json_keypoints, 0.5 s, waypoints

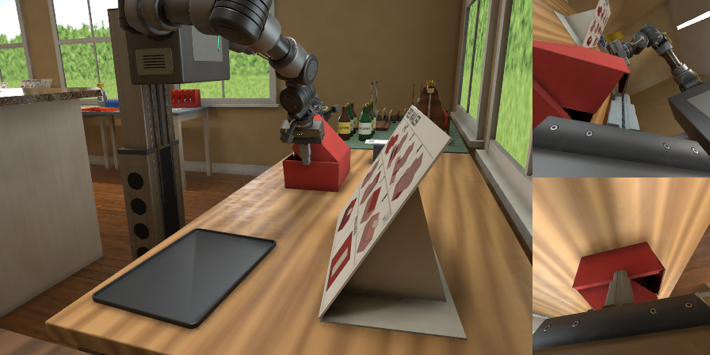R 467 -108 894, 2 43 -90, -100 4 0, 0. L 422 137 965, -4 -100 0, -66 3 75, 2. Base. Camera 686 -1199 1146, -29 92 -26, 96 29 -3
{"right": {"points": [464.4, -159.6, 1002.6, 476.6, -108.3, 894.3, 456.6, -107.4, 894.3]}, "left": {"points": [427.3, 256.7, 964.2, 415.0, 137.1, 972.9, 429.3, 136.4, 956.6]}, "base": [0.0, 0.0, 0.000]}

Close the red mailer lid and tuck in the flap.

{"right": {"points": [464.6, -159.7, 1000.6, 476.8, -109.0, 892.1, 456.4, -108.2, 892.1]}, "left": {"points": [421.7, 256.0, 904.9, 406.5, 136.6, 907.7, 426.0, 135.7, 903.1]}, "base": [-0.1, -0.9, 0.000]}
